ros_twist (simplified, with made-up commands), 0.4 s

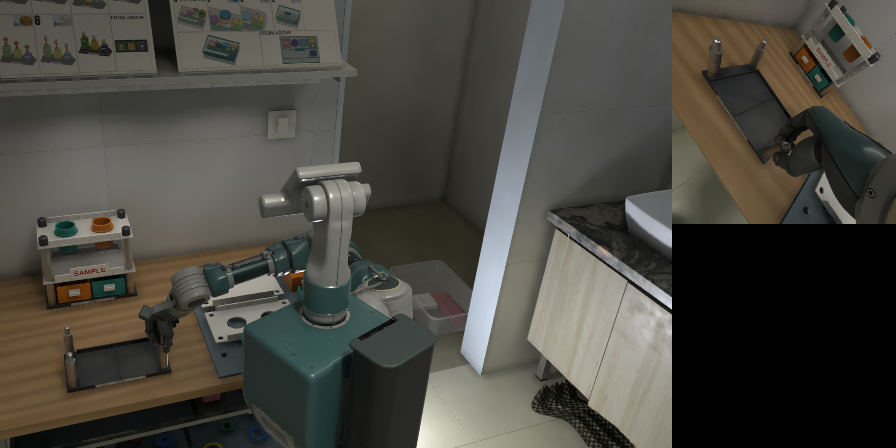R 563 -1 79, -4 0 -100, 100 6 -4, 12, tips 15 33 124, 24 58 125, 6 61 125, -10 43 56, -22 41 51. Base. Camera -563 638 1092, 61 -64 -47, -70 -71 7

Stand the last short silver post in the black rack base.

twist: {linear: {x: 0.001, y: -0.002, z: -0.011}, angular: {x: 0.00, y: 0.00, z: 0.00}}
gripper: {position: 0.000}
thumb: {thumb_x: -0.002, thumb_y: -0.007, thumb_z: 0.003}
index: {index_x: 0.001, index_y: 0.002, index_z: 0.003}
middle: {middle_x: -0.001, middle_y: 0.003, middle_z: 0.002}
ring: {ring_x: 0.000, ring_y: 0.000, ring_z: 0.000}
little: {little_x: 0.000, little_y: 0.000, little_z: 0.000}
cmd_vel: {linear: {x: 0.000, y: 0.000}, angular: {z: 0.000}}
